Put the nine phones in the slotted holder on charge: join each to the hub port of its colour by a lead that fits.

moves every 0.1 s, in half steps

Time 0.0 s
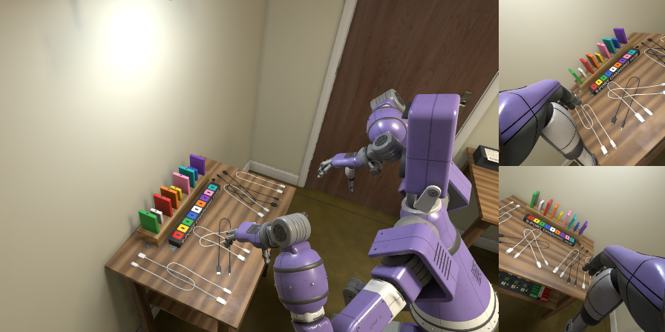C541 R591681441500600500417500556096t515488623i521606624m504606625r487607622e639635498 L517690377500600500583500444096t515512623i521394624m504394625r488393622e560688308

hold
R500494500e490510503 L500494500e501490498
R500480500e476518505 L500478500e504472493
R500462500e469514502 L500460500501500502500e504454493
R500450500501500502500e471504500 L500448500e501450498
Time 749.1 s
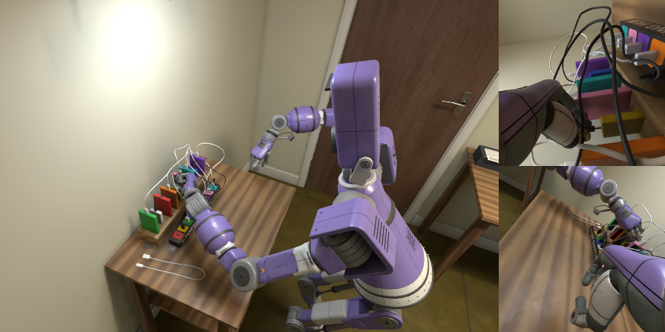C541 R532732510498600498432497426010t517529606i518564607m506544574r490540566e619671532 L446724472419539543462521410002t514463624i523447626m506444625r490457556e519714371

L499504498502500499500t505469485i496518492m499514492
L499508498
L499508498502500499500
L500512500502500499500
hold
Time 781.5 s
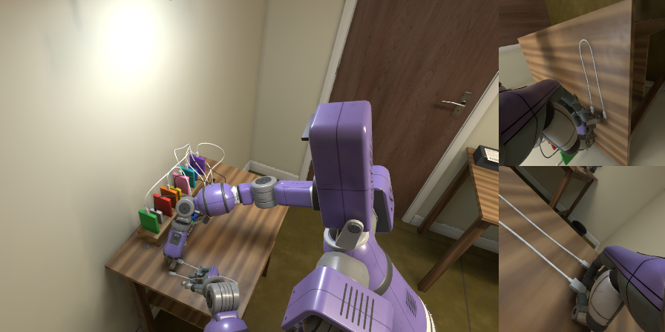C541 R454763407490600499475496403004t518533605i518560607m507544566r490541558e531695438 L473726369416547528448451430020t515471624i523436625m507435625r490460566e516714274

R502506499t501513494i502487493m500500497r500501498
R502490499t502513494i503486493m500501498
R502472499r500501499
R502454499t502515492i501485492
R504440501499498498500
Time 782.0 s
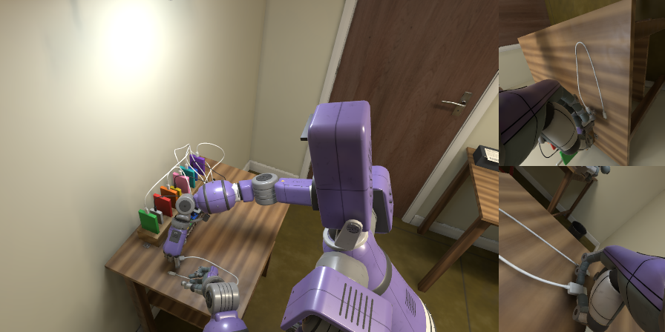C541 R455758407491600499475497403003t516533606i527558607m507545563r490543556e532693442 L473726369417547528448451430020t515471624i523436625m507435625r490460566e516714274

R506424498t505515492
R513406496501494502500e512458544
R526394490501490512500e526456561
R538390487503484520500e537458566
R546390487503482526500i497485490e546462566
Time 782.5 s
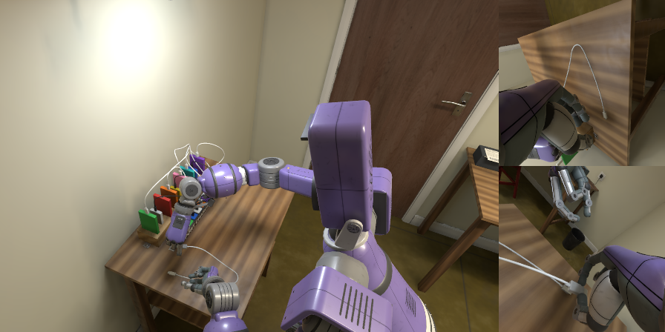C541 R459734406484599500482497402004t517534606i524559608m507545563r490543556e537684454 L473726369417547529448451430020t515471624i523436625m507435625r490460566e516714274

R546386487502482531500
R545386491503482532500
R543388496501484533500t504515491i501485491
R538388504501484533500e545466541
R534386509500484535500e546466539
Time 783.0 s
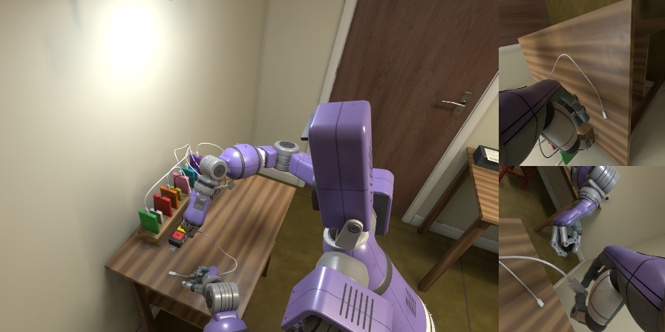C541 R470705404457590498498496400004t520533607i518559608m507545563r490543556e549675468 L473726369417547529448451430020t515471624i523436625m507435625r490460566e516714274

R530384517498486538500i503486492e547470535
R528390519496486538500e548474532
R527390522496486538500
R525390524496486538500
R527390528496486537500
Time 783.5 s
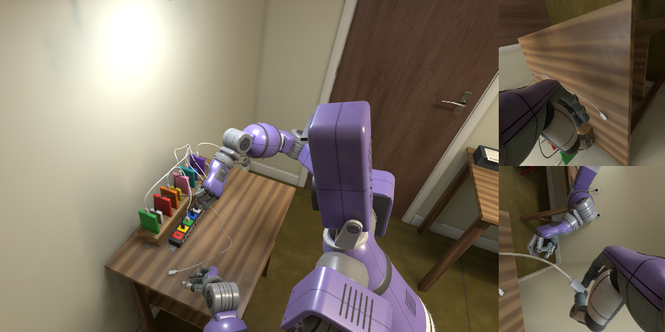C541 R476675409429570489512496401004t520533606i518559608m507545563r490543556e561668476 L473726369417547528448451430020t515471624i523436625m507435625r490460566e516714274

R532394533495484535500
R537396542495482533500
R541400549494480531500e539490514
R542408555494480529500e534490511
R548412561494478524500e532492510
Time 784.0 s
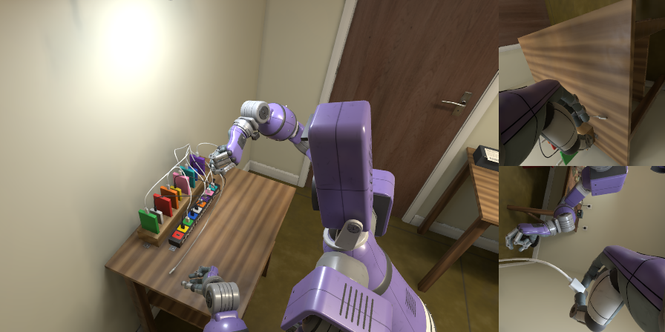C541 R485648419416547474528497404004t520533606i518559608m507545563r490543556e571666479 L473726369416547529448451430020t515471624i523436625m507435625r490460566e516714274

R552418568493474521500e523494506
R554426574495474518500e514488504
R556434580496472514500
R559440585495472512500
R562442587494470510500t500515492
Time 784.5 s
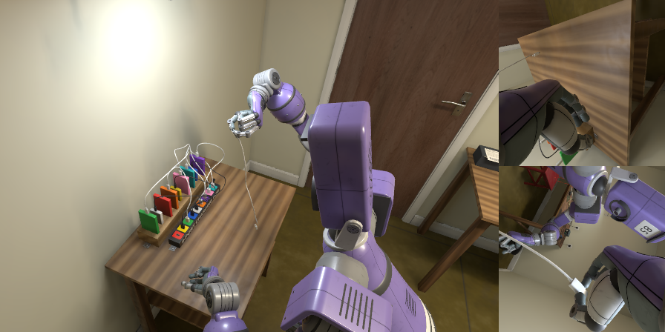C541 R499629438418531452550498414004t520533606i518559608m507545563r490543556e574663481 L473726369417547528448451430020t515471624i523436625m507435625r490460566e516714274

R560446587496472507500e484468496
R556448582498472507500e479456493
R548458568497476505500
R535470552499482502500
R521482531500488500500
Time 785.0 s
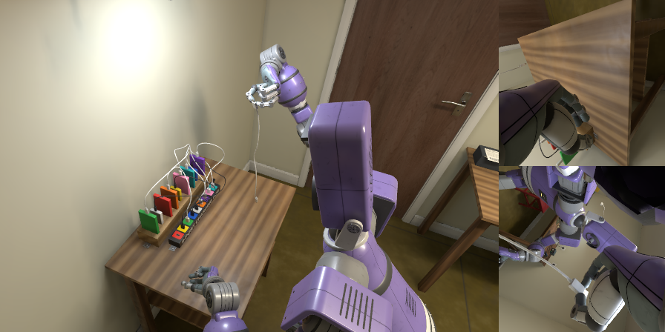C541 R513617456429524434568499427004t519533606i518559608m507545563r490543556e570655479 L473726369416547528448451430020t515471624i523436625m507435625r490460566e516714274

R508492514
hold
hold
hold
hold
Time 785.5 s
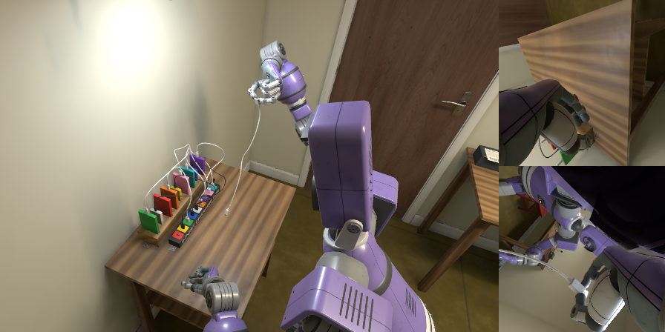C541 R514616458431524432570499428004t519533606i518559608m507545563r490543556e568653478 L473726369417547528448451430020t515471624i523436625m507435625r490460566e516714274

hold
R500500500
hold
B500497500
B500490500
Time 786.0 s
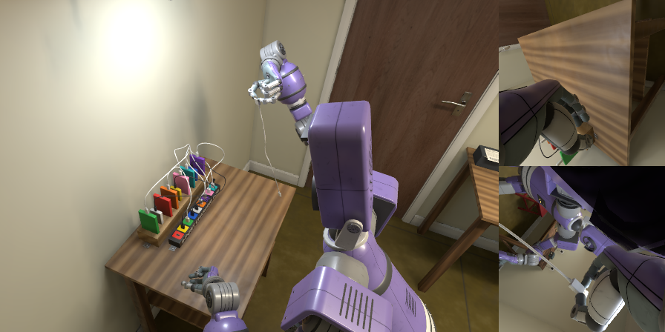C541 R514615458431525432570499428004t519533606i518559608m507545563r490543556e568653479 L473726370417547529448451430020t515471624i523436625m507435625r490460566e516714275

B499481500
B499474500
B499470500
B500470500
B500473500
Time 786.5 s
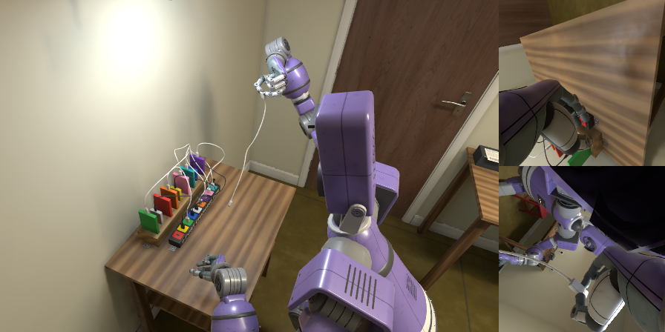C541 R520616470431525432570499428004t519533606i518559608m507545563r490543556e574653490 L479726381416547528448451430020t515471624i523436625m507435625r490460566e521714286

B499480500
B499489500
hold
hold
hold
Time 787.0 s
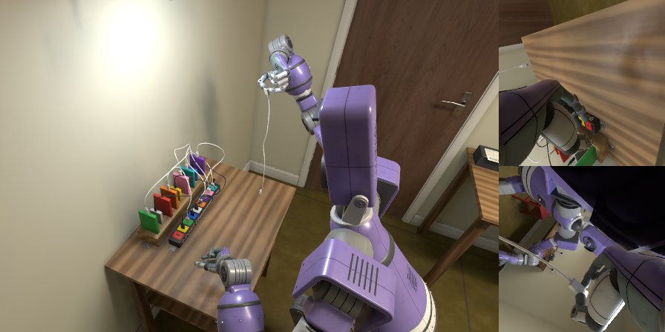C541 R522616474431525432570499428004t519533606i518559608m507545563r490543556e576653495 L481726386416547528448451430020t515471624i523436625m507435625r490460566e524714291

hold
hold
hold
hold
hold
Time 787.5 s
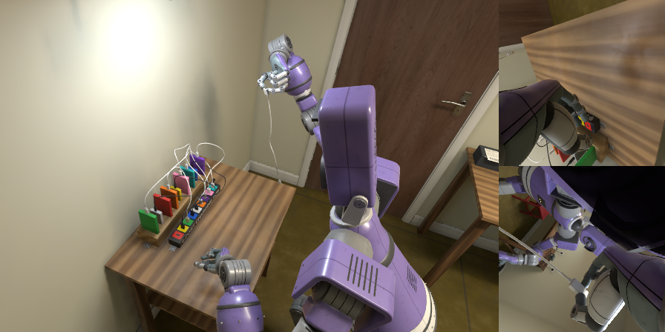C541 R522616474431525432570499428004t519533606i518559608m507545563r490543556e576653495 L481726386417547528448451430020t515471624i523436625m507435625r490460566e523714291

hold
hold
hold
hold
hold
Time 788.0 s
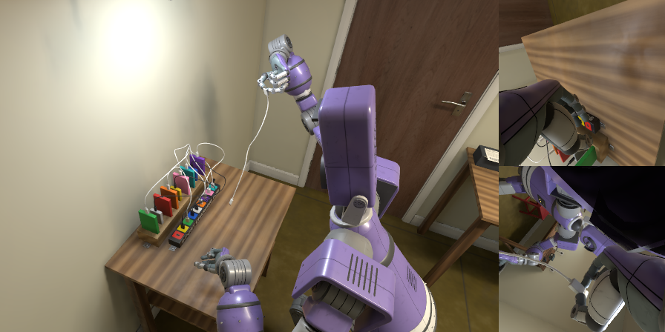C541 R522616474431525432570499428004t519533606i518559608m507545563r490543556e576653495 L481726386417547528448451430020t515471624i523436625m507435625r490460566e523714291

hold
hold
Rt500515491
hold
hold
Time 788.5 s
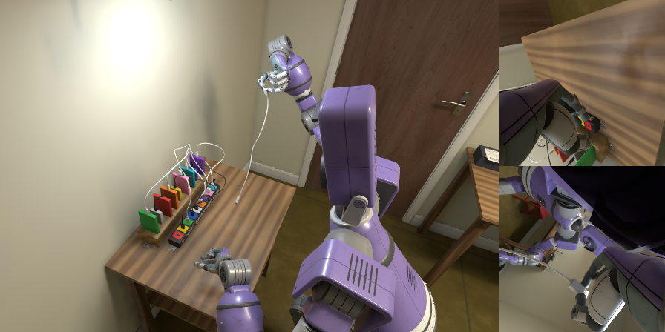C541 R522616474431525432570499428004t518533606i518559608m507545563r490543556e576653495 L481726386417547528448451430020t515471624i523436625m507435625r490460566e523714291

hold
hold
hold
hold
hold
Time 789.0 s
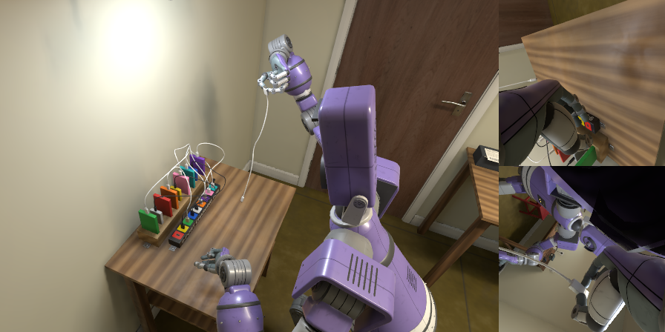C541 R522616474431525432570499428004t518533606i518560608m507545563r490543556e576653495 L481726386417547528448451430020t515471624i523436625m507435625r490460566e523714291

hold
hold
hold
hold
hold
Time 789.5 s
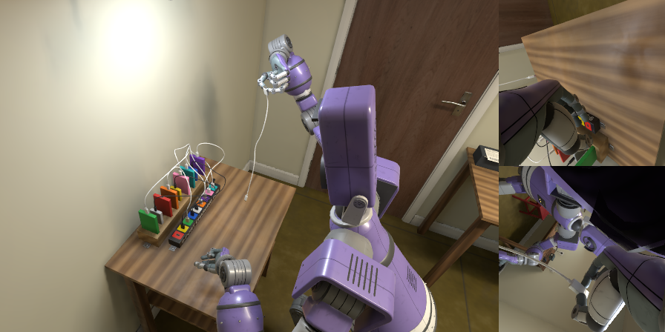C541 R522616474431525432570499428004t518533606i518560608m507545563r490543556e576653495 L481726386417547528448451430020t515471624i523436625m507435625r490460566e523714291

hold
hold
hold
hold
hold
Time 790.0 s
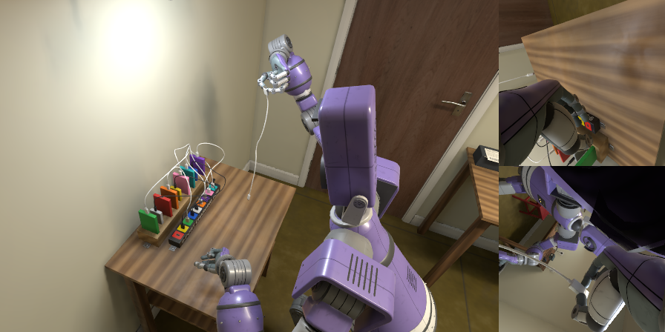C541 R522616474431525432570499428004t518533606i518560608m507545563r490543556e576653495 L481726386417547528448451430020t515471624i523436625m507435625r490460566e523714291

hold
hold
hold
hold
hold
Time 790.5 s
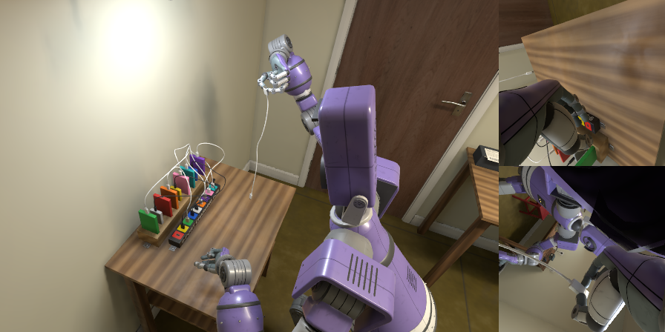C541 R522616474431525432570499428004t518533606i518560608m507545563r490543556e576653495 L481726386417547528448451430020t515471624i523436625m507435625r490460566e523714291

hold
hold
hold
hold
R496520495
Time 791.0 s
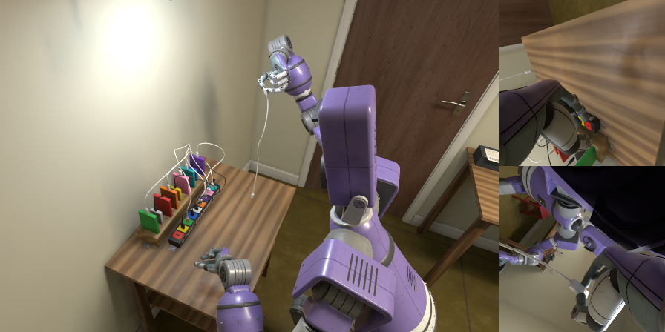C541 R522616474431525432570499428004t518533606i518560608m507545563r490543556e576653495 L481726386417547528448451430020t515471624i523436625m507435625r490460566e523714291

R493542490501500498500
R489562484503500497500t501515492i503485491
R488570479503500495500
R485578469505500495500e525546508
R484576459506498492500e526538505
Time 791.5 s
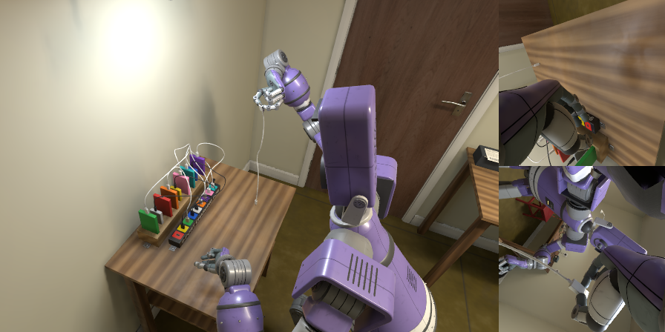C541 R519631469431528433569499428004t518533606i518559608m507545563r490543556e581664497 L481726386417547528448451430020t515471624i523436625m507435625r490460566e523714291

R484574450508498492500
R482576445508500492500
R484574444508502492500
R486574444509502489500
R490576441511504487500e521520500
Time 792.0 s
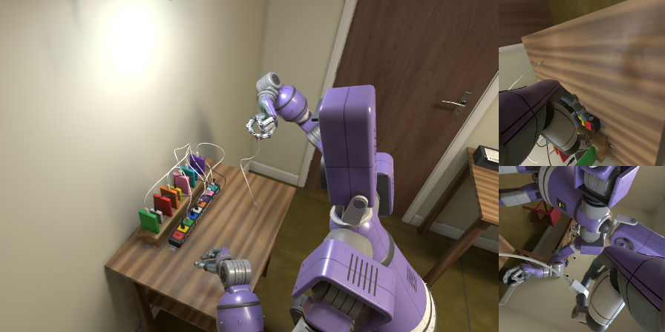C541 R515650456434538436569499428004t518533606i518559608m507545563r490543556e586672497 L481726386417547528448451430020t515471624i523436625m507435625r490460566e523714291

R493576440510508485500e525516501
R499580436512510482500e528514503
R502584433513512480500
R503584431515514479500
R503584431517518479500
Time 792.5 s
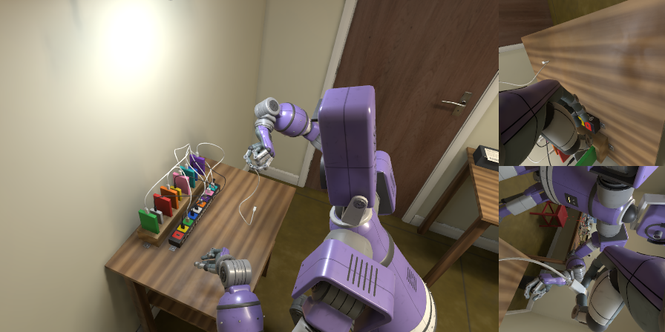C541 R515672440436555447562497421004t518533606i518559608m507545563r490543556e591676498 L481726386417547528448451430020t515471624i523436625m507435625r490460566e523714291

R500584434516520475500
R496588435515524471500 L501500502
R486586442512532470500e480508495 L504502507498506509500
R478584450512538468500e471508494 L506506515499512517500
R471576463509540466500e462508490 L512510521497520528500
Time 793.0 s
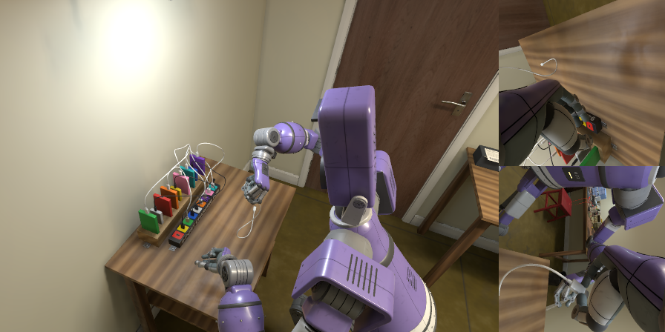C541 R513694425442576470540495408004t518533606i518559608m507545563r490543556e588679496 L481726388415543531449447432020t515471624i523436625m507435625r490460566e524715291

R465570470507542467500 L514512529496526537500
R458564476507544467500 L516514535493530543500
R455564481507544467500 L517516539495532547500
R449564487513542465500 L517516539495532547500
R442564493517538464500 L515516539495534547500
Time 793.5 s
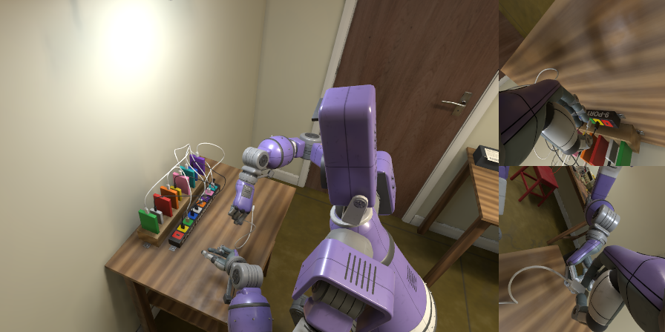C541 R504712420461592495502496400004t518533606i518559608m507545563r490543556e574683492 L485729397415513552457426448020t515471624i523436625m507435625r490460566e528717291

R434562502523528464500 L515516539495534547500
R427560512527518463500 L513516540493534550500
R424554519531510464500 L513514538493532548500
R427548522532506466500 L513512538495532547500
R439540519529502471500 L512514536494532545500
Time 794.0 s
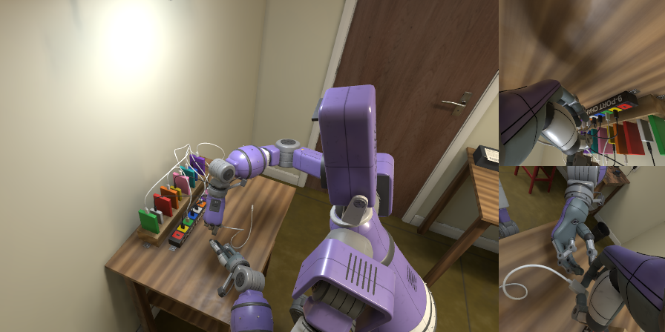C541 R487727424493597522489522403004t518533606i518559608m507545563r490543556e550682477 L489731408435484574479410462020t515471624i523436625m507435625r490460566e527718293

R452530515521500478500 L512512534495530541500
R474516510511500489500 L508508527495524533500
R491506505505500496500 L505506519496518524500
L503504510
hold
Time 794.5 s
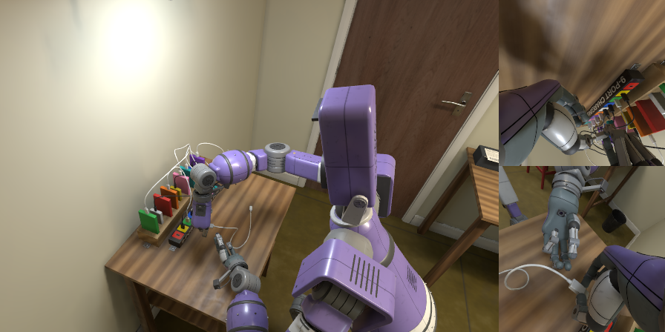C541 R481732426503595533492533406004t518533606i518559608m507545563r490543556e542680469 L492733415456472585497405468020t515471624i523436625m507435625r490460566e524717295

L500500500500500500500
hold
L499498502500502500500
L492494508498508494500
L482490516496516487500
L474486524496516485500
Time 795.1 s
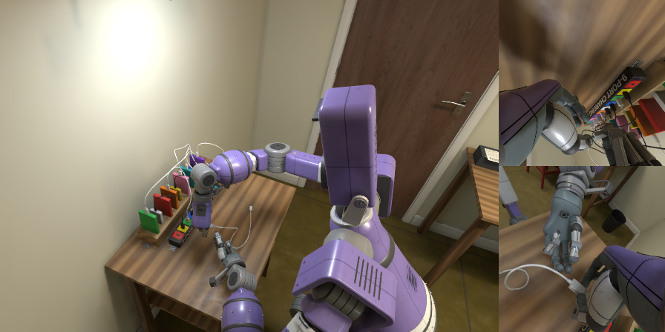C541 R481731426503595533492533406004t518533606i518559608m507545563r490543556e542680469 L491732417460475588491405469020t515471624i523436625m507435625r490460566e518712295

L473488528497512488500
L476488534498508494500
L480492531t500498500i500503500m500502500
L488496518t500495500i500505500m500504500
L496498507i500505500
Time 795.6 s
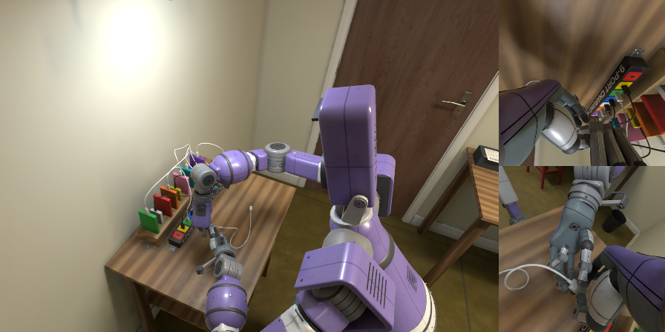C541 R481732426503595532492533406004t518533606i518559608m507545563r490543556e542680469 L485730424464478591485406471016t515469624i524438626m506437625r490460566e508706302

Li500506500m500504501
Lt500496501i500506500m500504501
Lt500497500i500506500m500505500
Lt500495500i500505500m500506500
Lt500499499i500501499m500506499
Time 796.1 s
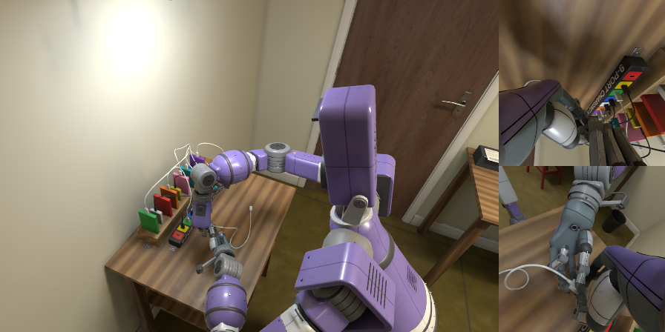C541 R481731426503595532492533406004t518533606i518559608m507545563r490543556e542680469 L485730424464478591485406471005t515465625i524444626m507444626r490460566e508706302

Lt500497499i499504498m500501499
Lt502484494i498510496m499506496r500500498
R500500500 Lt503471487i496516494m499511493r500500497
Lt505464481i495520491m498516491
Lt505465482r500500497
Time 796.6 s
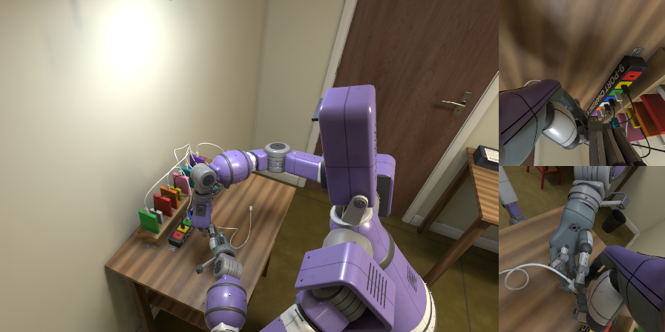C541 R481731426503595532492533406004t518533606i518560608m507545563r490543556e542680469 L485730424464478591485406471002t515462624i523446626m508445625r490460564e508706302

Lr500500497
hold
Lr500500497
hold
Rt501511494i502488493
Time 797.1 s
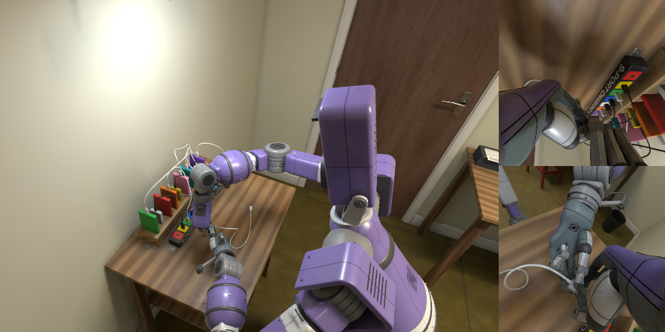C541 R481731426503595532492533406004t518533606i518559608m507545563r490543556e542680469 L485730424464478591484406471002t515462624i525446626m510445625r490460559e508706302

Rt501504498i501496498 Lr500499497
Rt500499500i500501500
Rt500498500
Rt500497500i500502500 Lt505466482r500499499
Rt500497500i500502500
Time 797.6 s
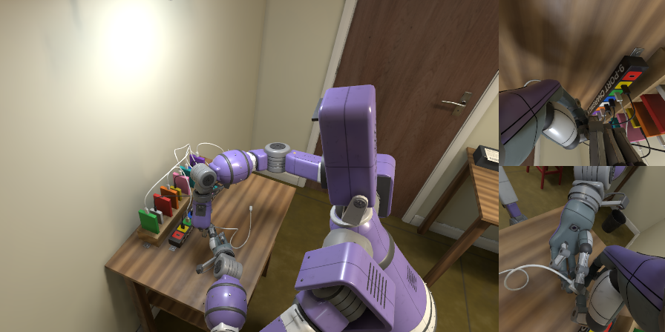C541 R481731426503595532492533406008t518531606i518562608m507545563r490543556e542680469 L485730424464478591485406471002t515462624i525446626m509445625r490458556e508706302

Rt499495500i499507500m500500502r500499502
Rt500495500i499509499m500499506r500499505 Lm495517490r500499500
Rt500497500i499506500r500499505
Ri500502500m500500506r500499506
Ri500499500m500500506r500499505
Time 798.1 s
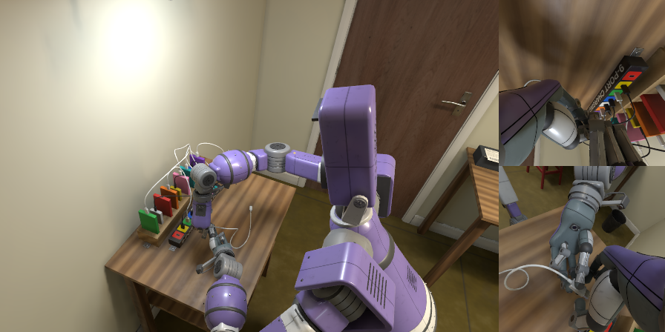C541 R481731426503595532492533406016t517526606i517570608m507544570r490541563e542680469 L485730424464478590485406471002t515462624i525446626m509445625r490457556e508706302

Rr500499504
hold
Lt506466482
R499498498r500500501
R493490498e493488498
R487478499
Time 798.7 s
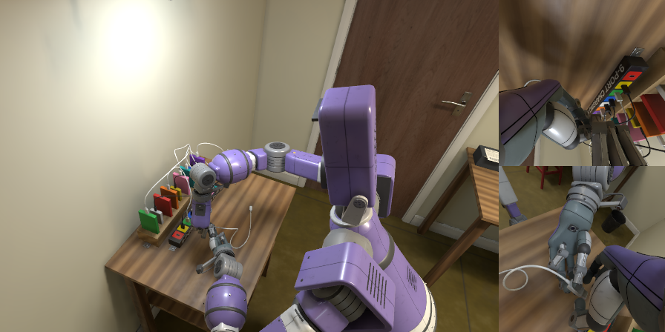C541 R480730426503595532492533406016t518526606i517569608m507544574r490540566e541679469 L485730424464478591485406471002t515462624i525446626m509445625r490457556e508706302

R488468510
R493462527 L500500500501500498500
R507458556496506501500 L494502502504496491500
R522460579493512504500 L488502503509490481500
R549482592489524505500 L483502505514482469500
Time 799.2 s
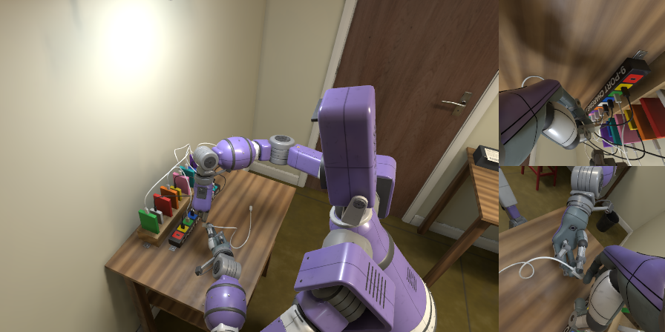C541 R482721438503596529486529405016t518526606i517569608m507544574r490540566e545675474 L483730424458478588478409466002t515462624i525446626m509445625r490457556e508707302

R570510593483534507500e612514587 L479504506518478462500
R582526591479538508500 L473504508522474454500
R584526591480538510500 L469504509524472452500t507466483i495518492e537546521
R586528590479540508500 L469504509525472449500e538548525
R585526588479540508500 L469502509525472449500
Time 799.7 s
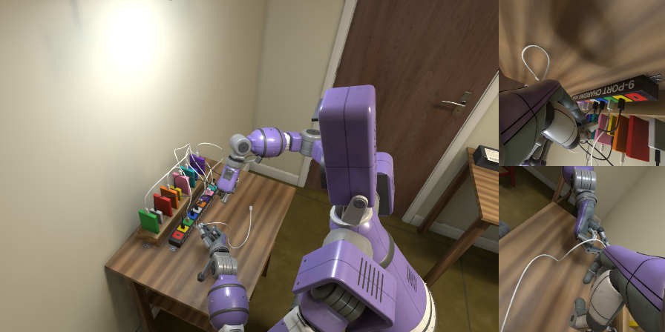C541 R502727460502599511453511412016t518526606i517569608m507544574r490540566e577679494 L475731425431485571455432442001t517462624i519445626m508447624r490457556e516717306

R580526584479538508500 L469500509524472452500i499522489
R577526580481534507500 L467500509525472449500m497514492
R562520564485526506500 L467500509524472452500
R544514546491520505500 L467500507524472452500t503465482i496519491m496515491
R524508526494512502500 L467500507525472449500
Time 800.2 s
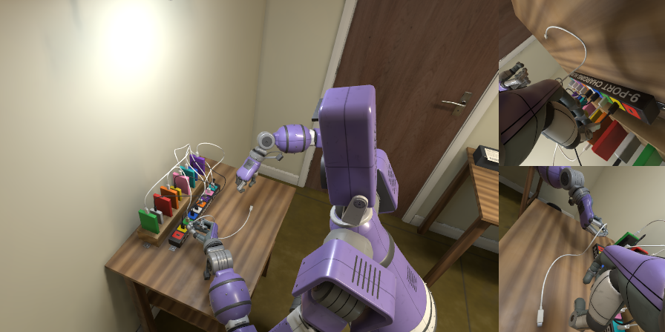C541 R518732476498600498433497426016t518526606i517569608m507544574r490540566e604676498 L466732427414506550450469419002t517463624i525447626m509446625r490457556e524726316

R508504508498504501500 L465500508525472449500i495517492m496516490
L465506510522474452500
L465512510520476459500i494515493m498516491
L469528509513484473500m500514492e518512541
L473542508506492486500t503465482i494517492
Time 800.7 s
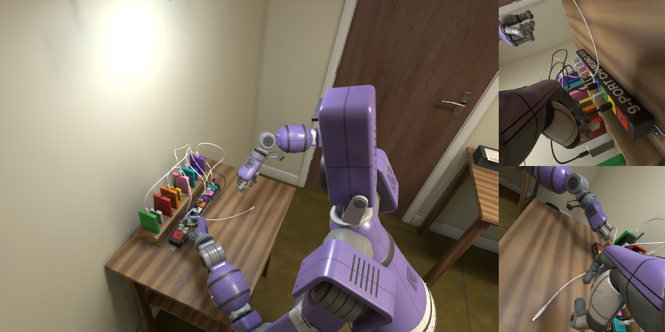C541 R518732477497600498432497427016t518526606i517569608m507544574r490540566e606675498 L457737428412529537461500408001t518462624i522445626m506446624r490457556e529731328

L477548508i496520491
R498500501 L481542507t502467483i498523489
L488526503t499468483i500525488m499511494
L496508501i496522490m499512493
hold
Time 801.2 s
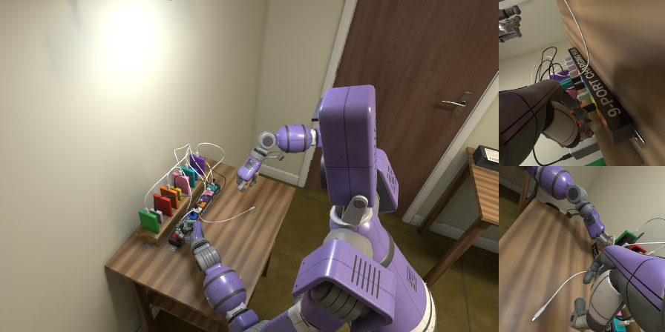C541 R518732477497600498432497426016t518526606i517569608m507544574r490540566e606675498 L454744430412530537462500408000t518461624i524444626m503447624r490457556e528730329

L500500500t502467482m502514492
Lt501473487i496518492m502511494r500500499
Lt500476489i496517493m502509495
L501500502504506501500i494516494m501510495
L498498501510510499500
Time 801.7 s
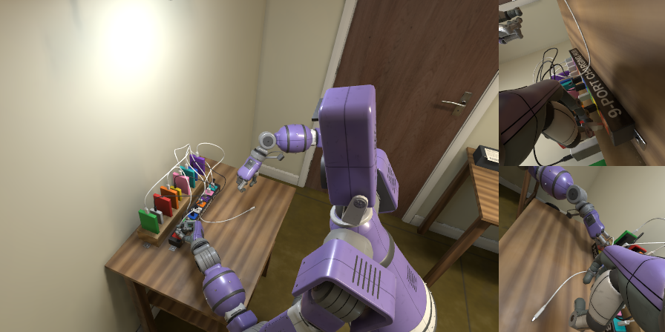C541 R518732477497600498432497426016t518526606i517569608m507544574r490540566e606675498 L454744430413529539460502409000t519461624i525445627m506447624r490457555e526730328

L498498501512514499500t500474488i494517493m499512494
L497500497510512499500
L496506495506508498500t499475489i496517493m499510495
L497508497i493515494
L500510500
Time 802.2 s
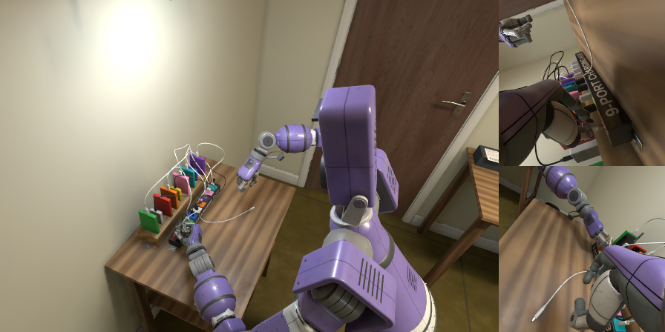C541 R518732477497600498432497426016t518526606i517569608m507544574r490540566e606675498 L453744430416527547454508412000t519462624i526446626m506448624r490457555e517722321

L502510501
L506510498t500473488i495517493m500510495
L507510496t501470486i495519492m500512494
L507512496496500495500t501466483i493520491m499514493
L505514496494500487500t502464481i494521490m497514492
